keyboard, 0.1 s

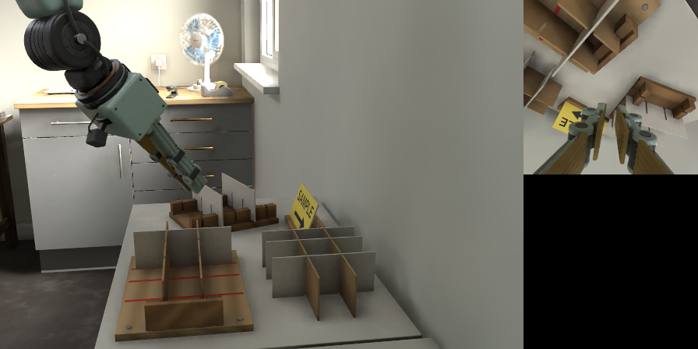R -136 283 1026, 48 76 44, -69 2 72, 16. Base. Camera 433, 0 26 97, 100 1 0

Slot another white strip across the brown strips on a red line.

> d1 f1 w10 q5
